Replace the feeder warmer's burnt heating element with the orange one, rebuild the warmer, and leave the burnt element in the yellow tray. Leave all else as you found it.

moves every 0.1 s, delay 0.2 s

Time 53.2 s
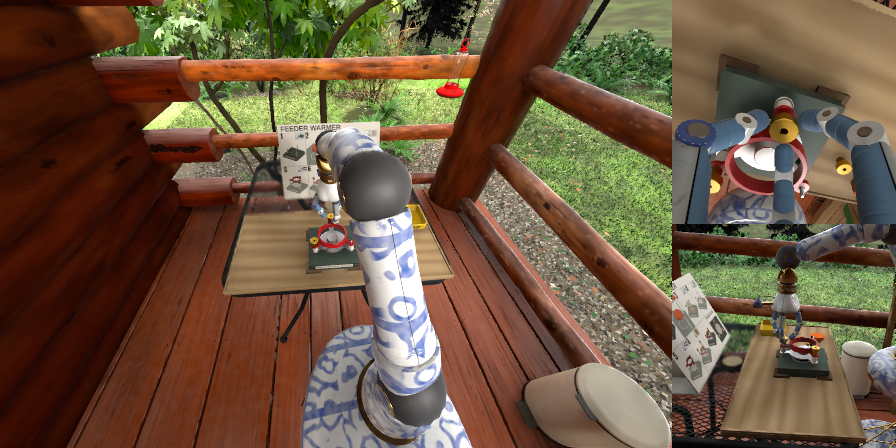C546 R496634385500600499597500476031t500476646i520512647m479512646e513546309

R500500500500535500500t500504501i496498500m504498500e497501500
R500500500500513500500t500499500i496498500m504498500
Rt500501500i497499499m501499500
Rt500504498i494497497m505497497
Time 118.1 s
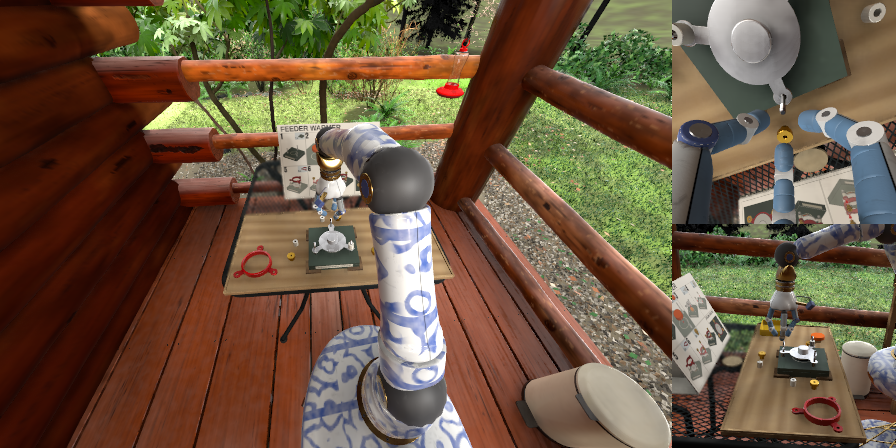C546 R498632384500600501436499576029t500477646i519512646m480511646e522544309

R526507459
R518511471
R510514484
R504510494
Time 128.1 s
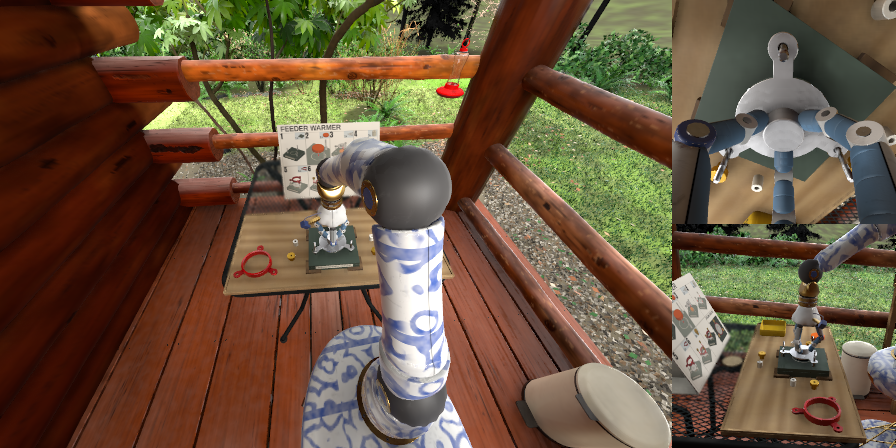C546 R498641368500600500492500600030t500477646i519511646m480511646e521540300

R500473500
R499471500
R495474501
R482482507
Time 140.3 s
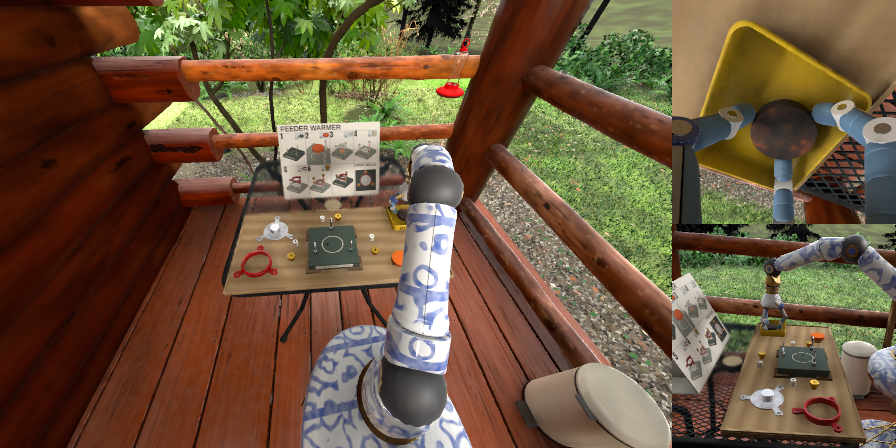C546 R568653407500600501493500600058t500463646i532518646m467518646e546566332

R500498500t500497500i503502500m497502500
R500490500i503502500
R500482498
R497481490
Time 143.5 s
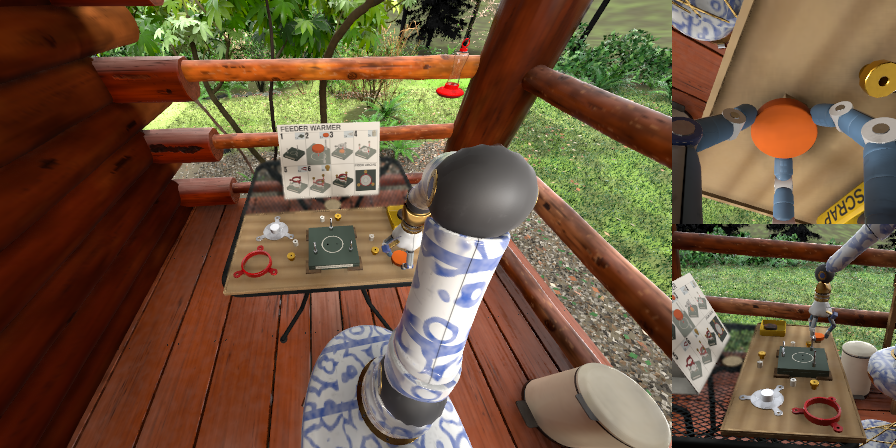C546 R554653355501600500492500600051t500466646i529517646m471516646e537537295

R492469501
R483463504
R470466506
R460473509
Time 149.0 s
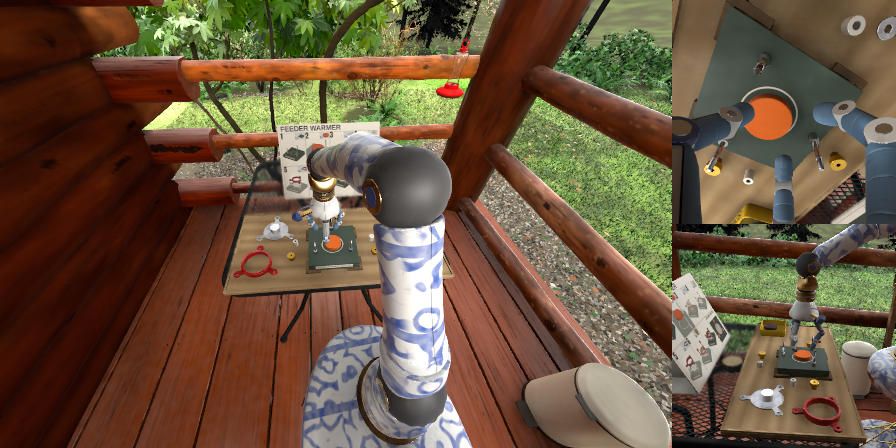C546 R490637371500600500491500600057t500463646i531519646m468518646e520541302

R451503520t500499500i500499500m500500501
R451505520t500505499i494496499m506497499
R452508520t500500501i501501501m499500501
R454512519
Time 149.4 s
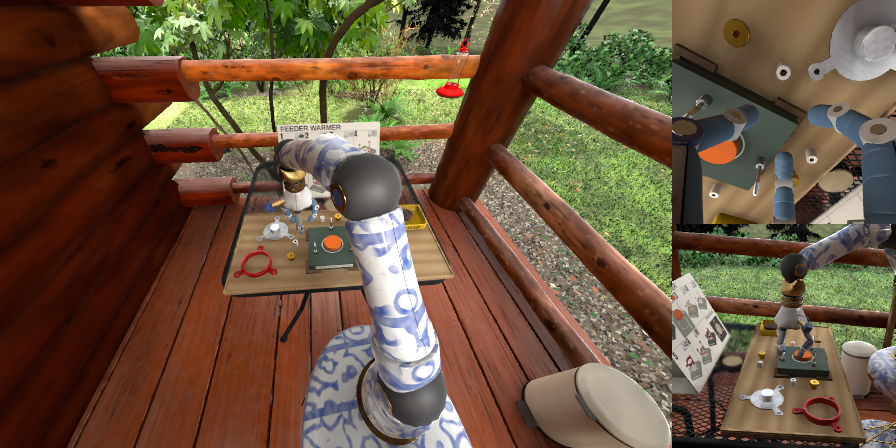C546 R469637379501600500491500600048t500467646i527516646m472516646e510550313

R458518517
R467522514t500499500
R481521509
R492516504
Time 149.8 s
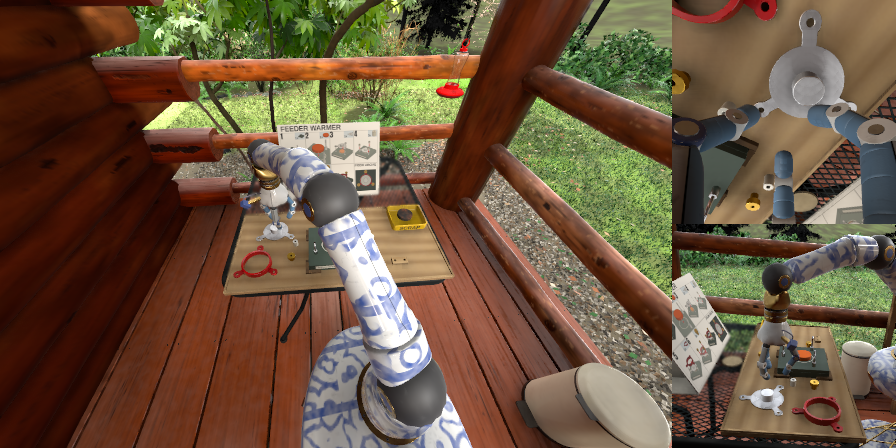C546 R450642387501600500491501600049t500467647i528516647m472516647e497565323

R498508501
hold
hold
hold
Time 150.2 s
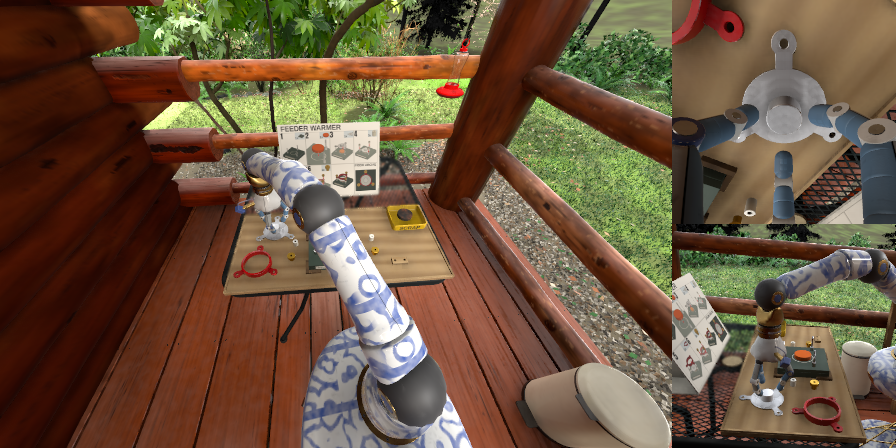C546 R444649389501600500491500600050t500467646i528516647m471516647e493572326

R500506500500499500500
R499512500
R499513500
R500511500t500502500i497498500m503499500
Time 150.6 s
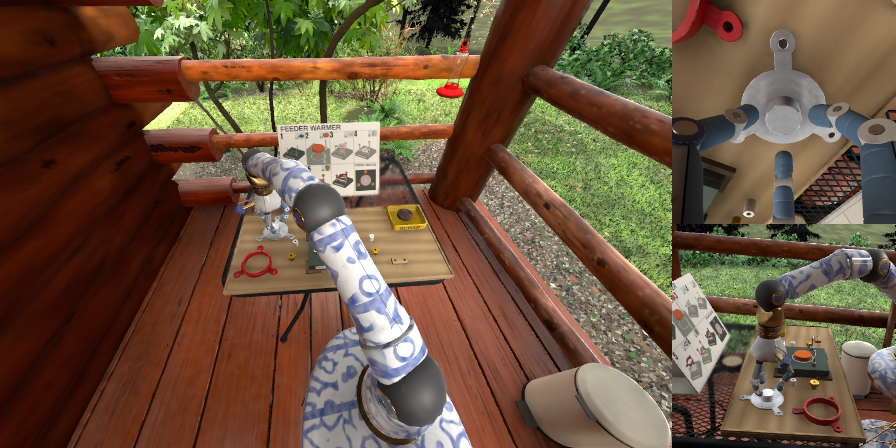C546 R444649389501600500491500600050t500467646i528516647m471516647e493572326

R501507500t500508500i492495500m508496500
R500503500t500512500i489494500m511494500
Rt500511500i495497500
Rt500505500i495497500
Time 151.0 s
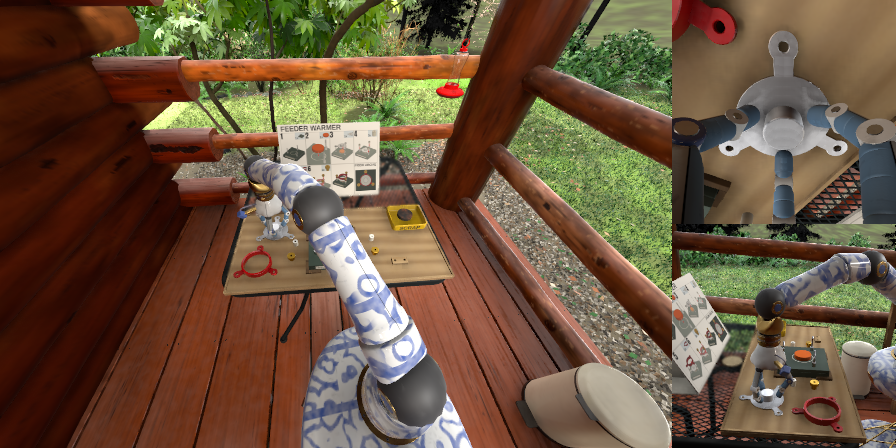C546 R444654389501600500490500600041t500471647i524514647m475514647e492573326

Rt500503499i495497498m504498498
Rt500508496i488493494m510494494
R500499500t500513494i483490491m516491491
R501490500t500514494i483489491
R502478499t500513494m516491492
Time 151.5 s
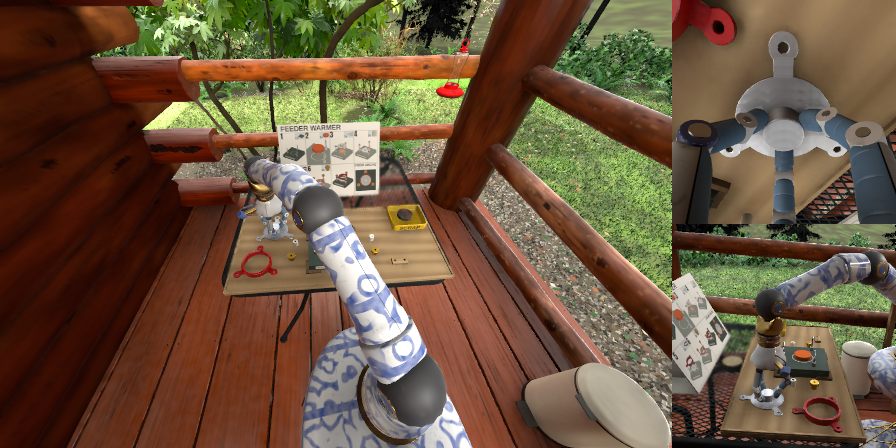C546 R444654389501600500490500600031t500476647i520512647m480511647e492573326

R510466495
R520459492
R533463487
R541471483
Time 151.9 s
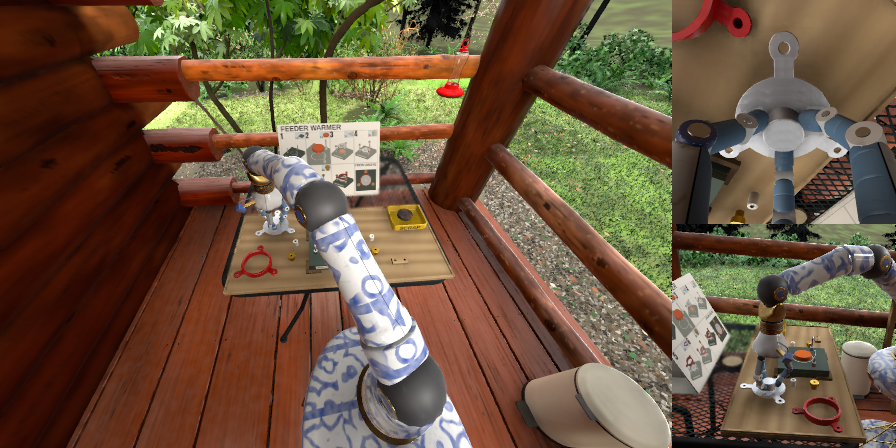C546 R447644388501600501490499600030t500477646i520512647m481511646e494569324

R547479480
R550485480
R551490480
R552493479
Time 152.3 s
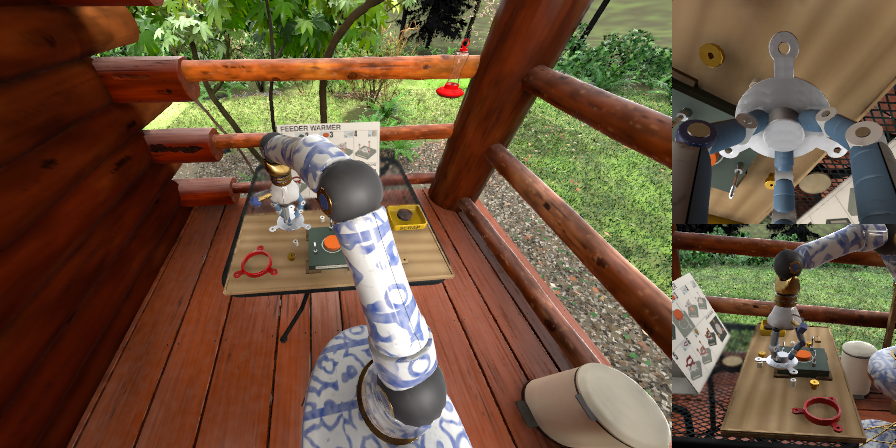C546 R464633381500600501490499600030t500477646i520512647m481511646e506553315

R551495479
R549497480
R541498484
R531499488
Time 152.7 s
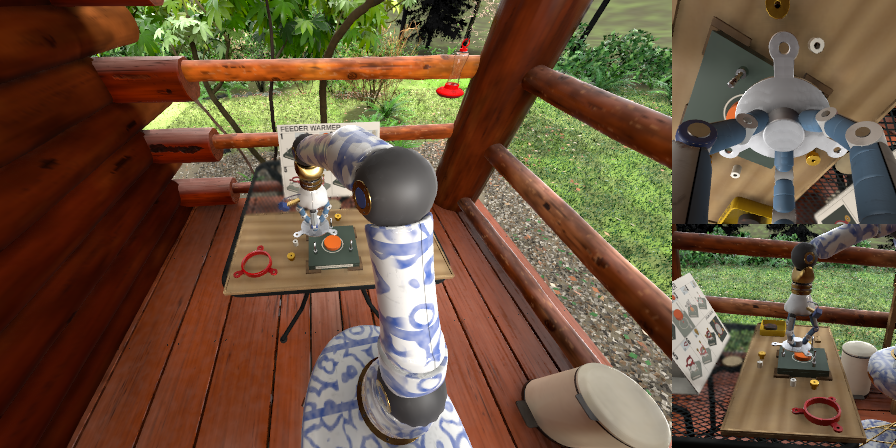C546 R486630372500600501490499600030t500477646i520512647m481511646e518542303

R517501493
R507502497
hold
hold
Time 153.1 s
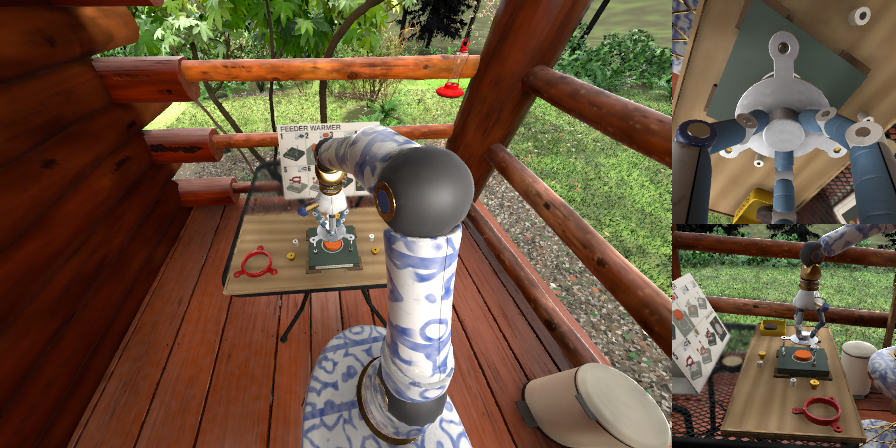C546 R497630368500600501490499600030t500477646i520512647m481511646e523538296

R500500500
hold
R500500500
R500502500
R500504500
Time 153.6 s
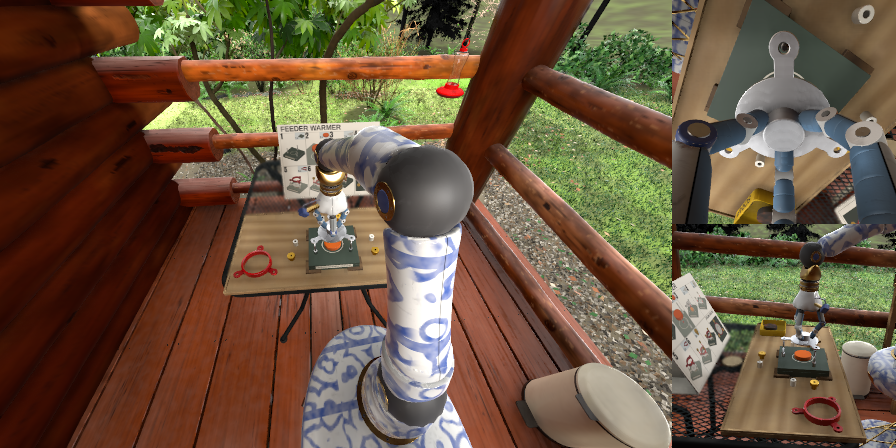C546 R497631368500600500490500600030t500477646i520512647m481511646e524538296

R500504500
R500504500
R500505500
R500505500
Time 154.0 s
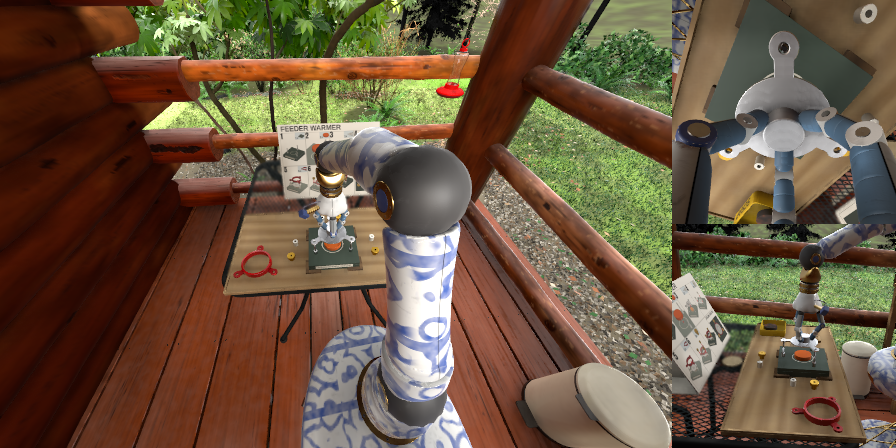C546 R497632368500600500490500600030t500477646i520512647m481511646e523538297

R500505500
R500505500
R500505500
R500505499i484488491m515491493
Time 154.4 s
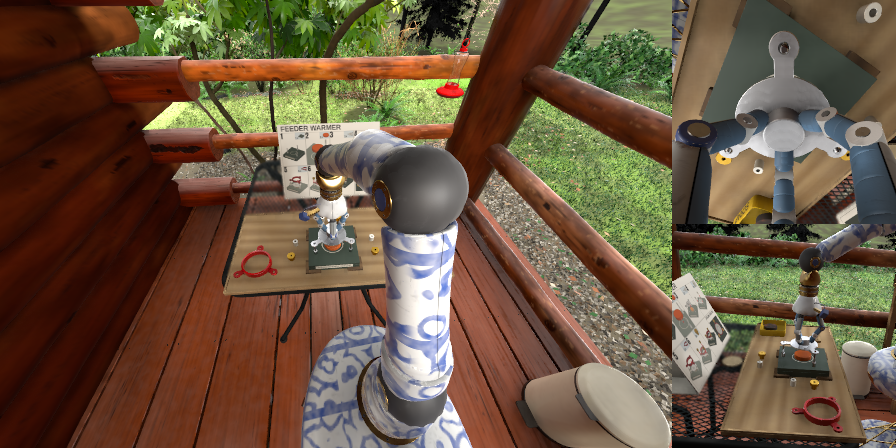C546 R497635368500600500490500600030t500477646i520512647m481511646e523539298

R500505500
R500504500
R500505500
R500505500
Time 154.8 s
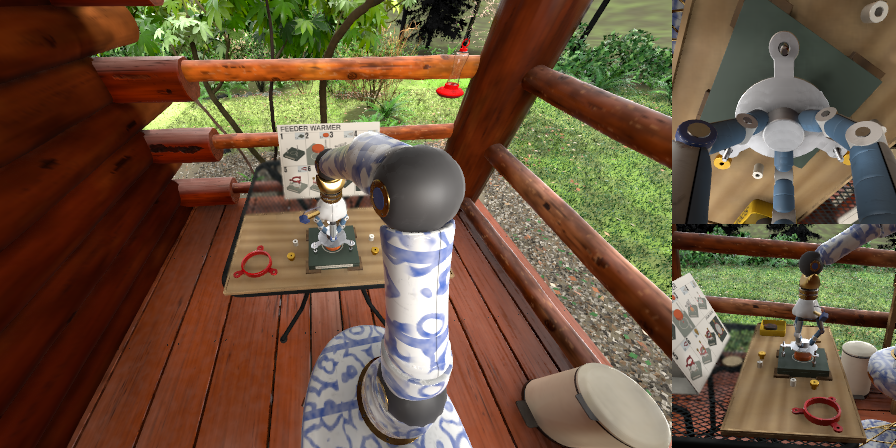C546 R497638368500600500490500600030t500476646i520511647m481511646e523539299

R500505500
R500505500
R500505500
R500505500
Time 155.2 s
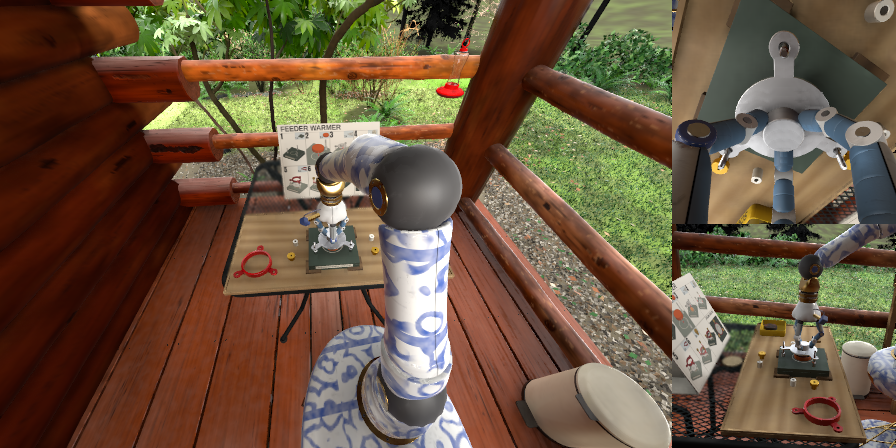C546 R497640368500600500490500600030t500476646i520511647m481511646e523539300

R500504499
R500504500
R500505500
R500505500
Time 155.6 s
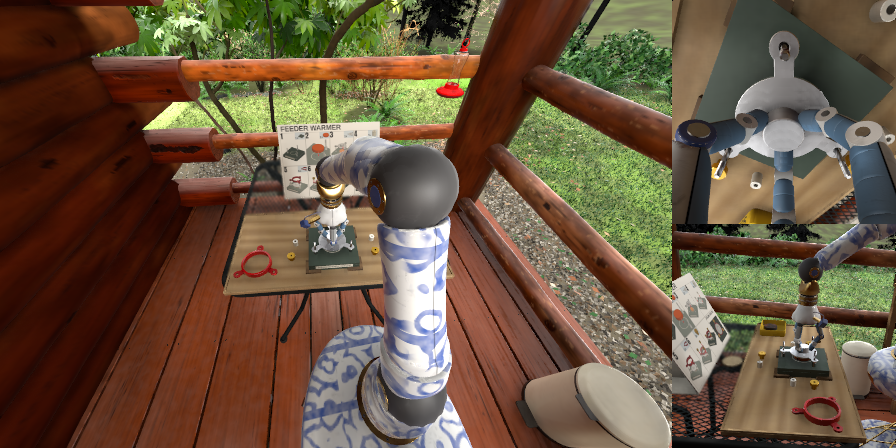C546 R497642368501600500490500600030t500476646i520511647m481511646e522540300

hold
R500499500
hold
hold
hold
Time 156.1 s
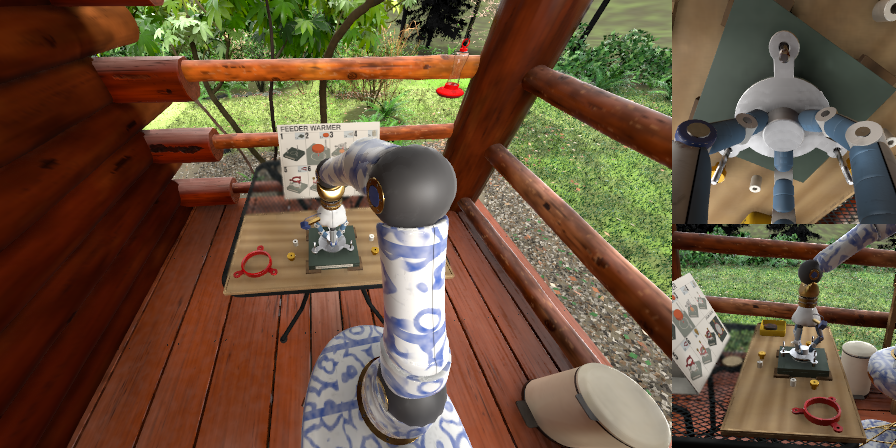C546 R497643368500600500490500600031t500475646i520512647m480511646e522540301

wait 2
R500500500t500509496i489492494m511494495
Rt500503499i497497499m503498499
Rt500499500i501500500m499500500
Rt500499500i501501500m499501500
Rt500498500i501501500m498501500
Rt500498500i502501500m498501500
Rt500494500i506503500m494503500
Rt500495500m495503500
Rt500497500
hold
R500497500
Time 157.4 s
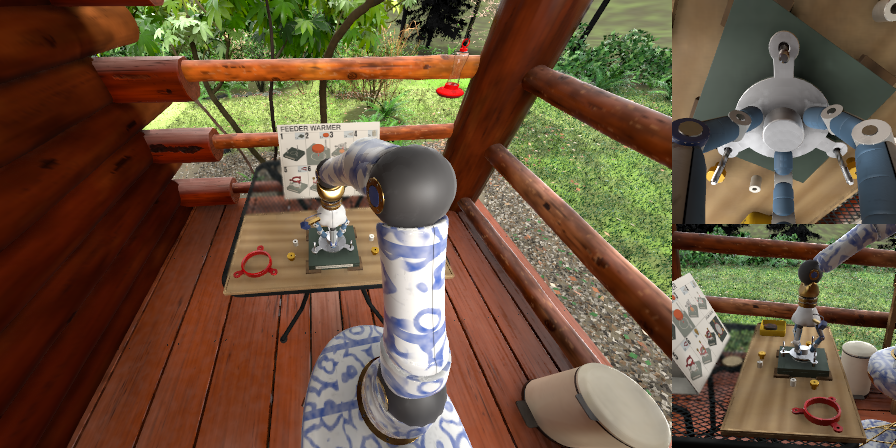C546 R497643368500600500490500600043t500469646i525514647m475514647e522540301

R500488500
R502480500t500503500i496498500m503499500
R507479502500501500500t500505500i495497500m505498500
R516484505500503500500
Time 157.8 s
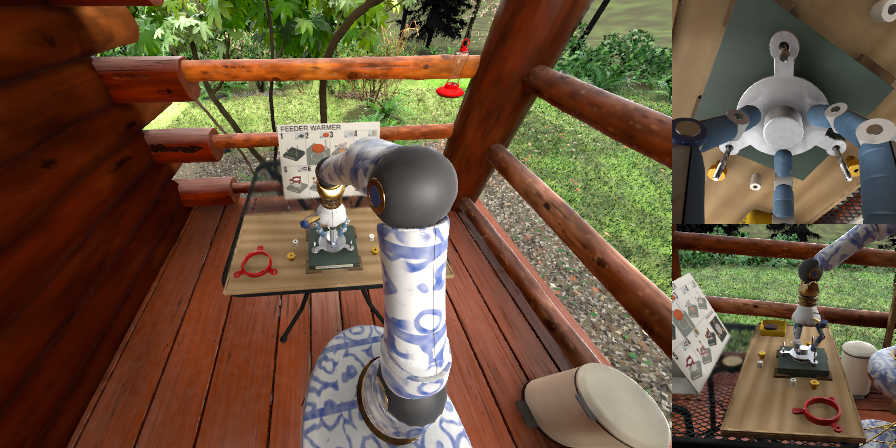C546 R497641368500600500490500600046t500469647i527515647m473515647e522540300

R532492510500504500500t500505500i495497500m505498500
R545500514500505500500t500502500i497498499m502499499
R552506517500506500500t500506498i492495497m508495497
R552511517500507499500t500501499i498499499m502499499
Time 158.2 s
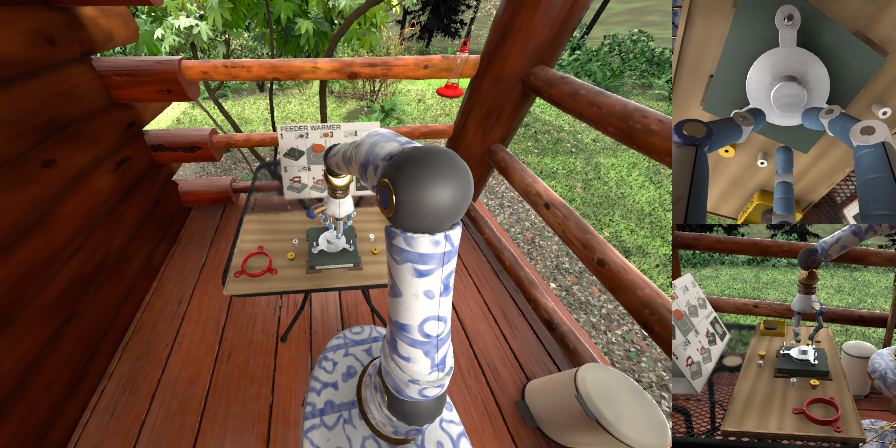C546 R507635371500600501495499600034t500475646i522512647m478513647e526539299

R547520515500507499500t500505498i493496497m507496497
R539527512500506500500t500499501i503502501m498501501
R524526508500504500500t500502500i497498499m503498499
R510520503501502499500t500506498i492496497m508495497
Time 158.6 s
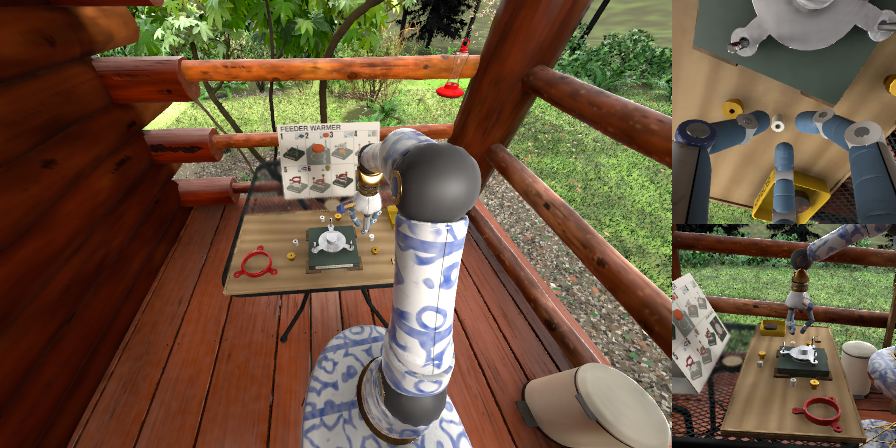C546 R526640377500600500503500600026t500478645i517510645m483510645e530541304

R503511501501501499500t500499501i503502502m497501502
Ri505503502
R500500500
hold
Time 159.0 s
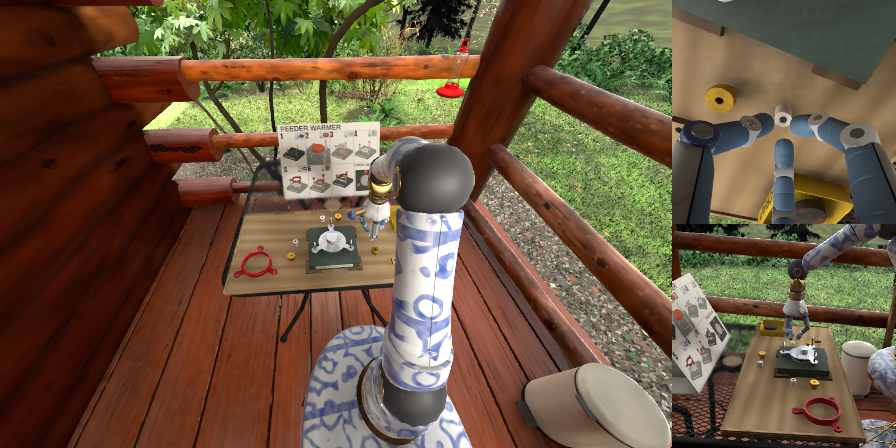C546 R533648379501600500508500600016t500482644i513507644m487507643e532544309

hold
R500501500
R500506500
R500512500
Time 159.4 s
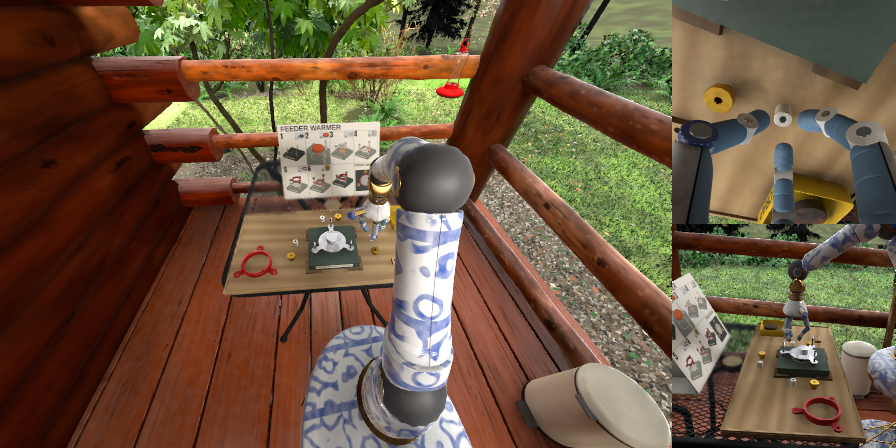C546 R532648379501600501508499600029t500477647i520511646m480511647e531544309

R500514500
R500512500t500503500i498499500m503499500
R500508499t500505500i496498500m505498500
R500503500t500505500
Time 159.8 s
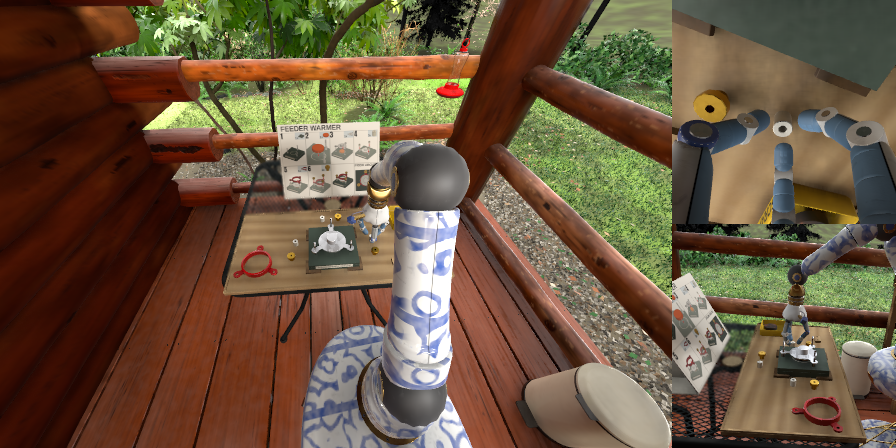C546 R532653379501600500508500600029t500477647i520511646m480511647e531545311

Rt500505500i496498500m505497500
Rt500504500i496498500
Rt500503500i496498500m503498500
Rt500503499i496498499m505497498
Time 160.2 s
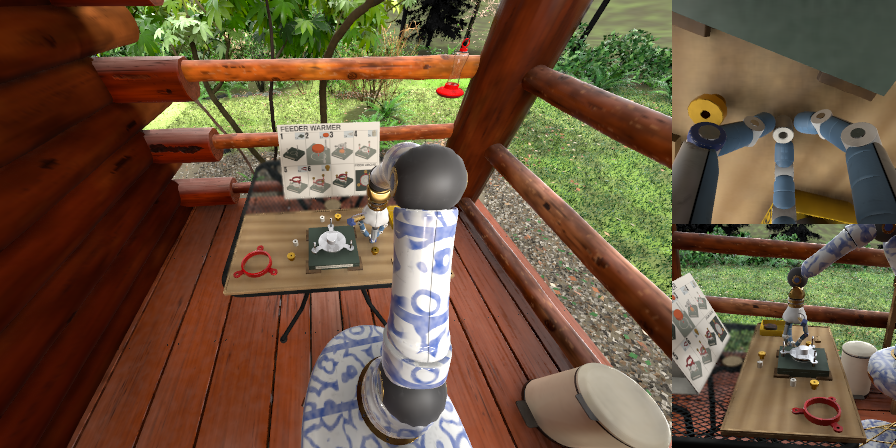C546 R532655379501600500508500600019t500483647i516509646m485509647e531545312

R500498500t500506497i493495496m509495495
R500491500t500509495i490494494m511493493
R499481499t500508496m510494494
R497468497
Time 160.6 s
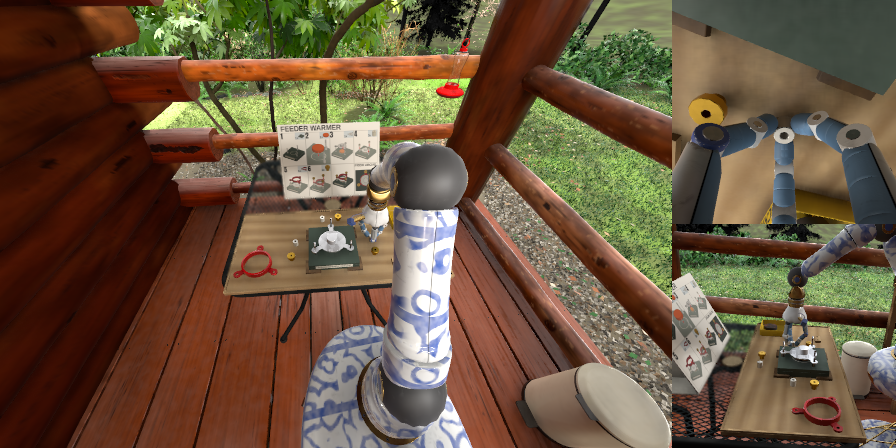C546 R532654379501600500508500600013t500485646i513507646m488507646e531545312

R493459493
R486458486
R478462480
R471471473
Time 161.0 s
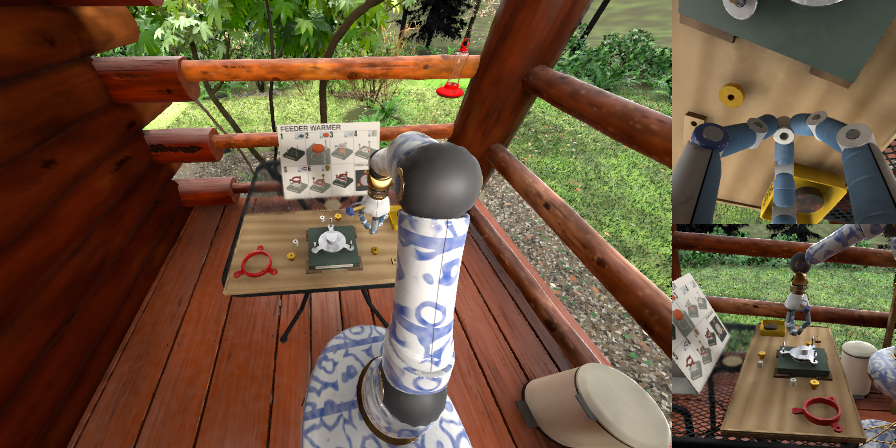C546 R530640377501600501508499600012t500486646i513507646m488507646e531541305

R468481470
R471490473
R477497478
R485500486
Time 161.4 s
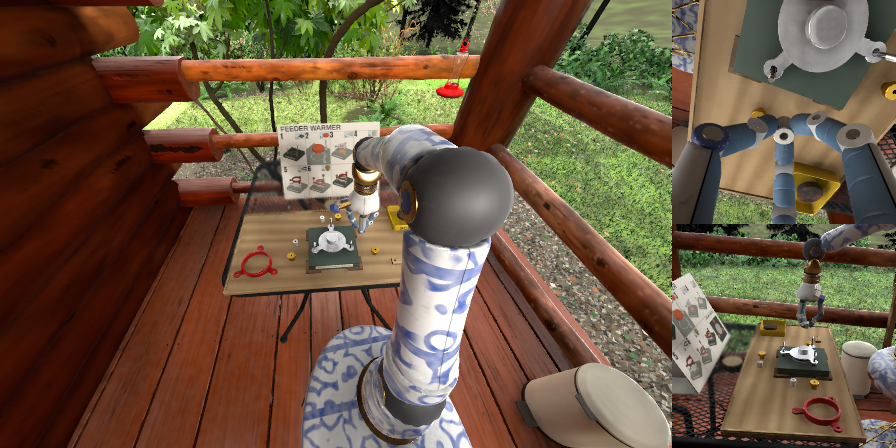C546 R518629366501600501508499600012t500486646i513507646m488507646e529536292

R492500493
R497500498
R499500499
hold
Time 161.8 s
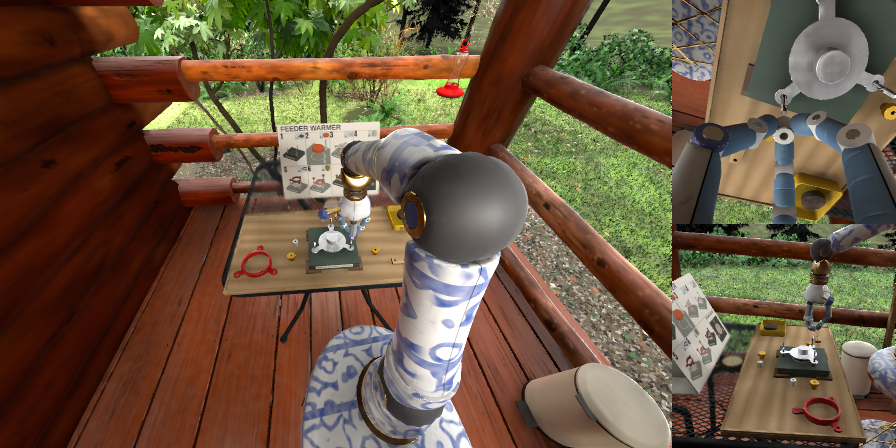C546 R513628361501600501508499600012t500486646i513507646m488507646e528534287

hold
Ri491496495m509493495
R500502500
R500504500
R500505501
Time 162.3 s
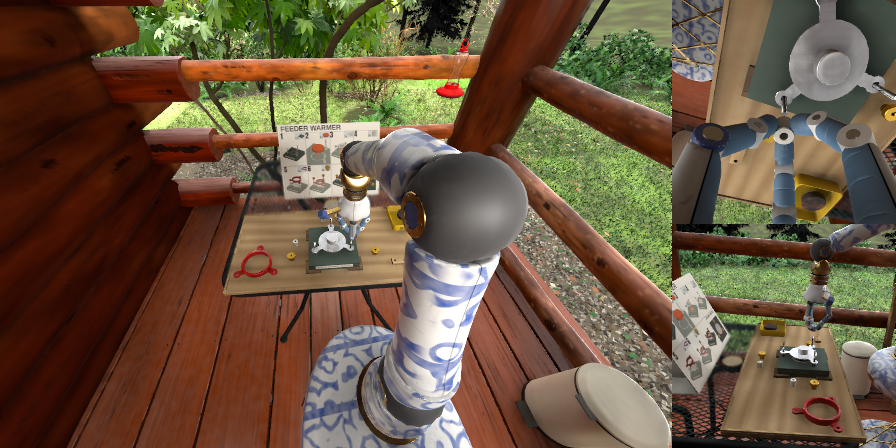C546 R513629361501600501508499600012t500486646i513507645m488507646e528534287

R500505501
R500505500
R500505500
R500505500
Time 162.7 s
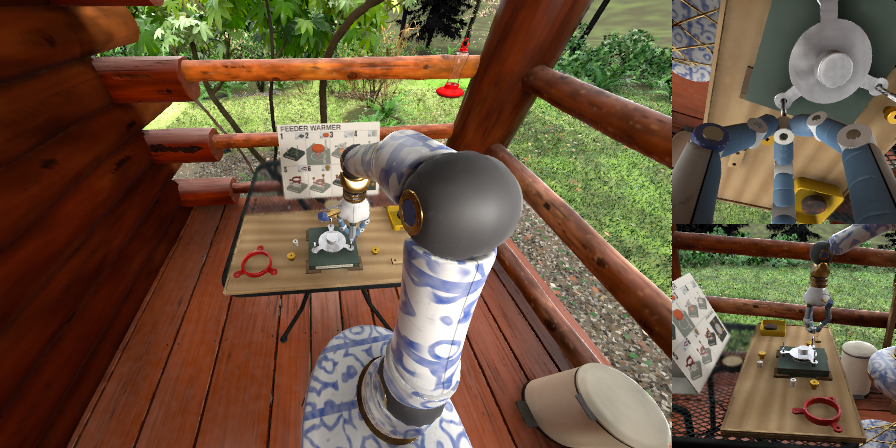C546 R513631361501600500508500600012t500486646i512507645m488507646e528535288

R500506500
R500505500
R500505500
R500505500
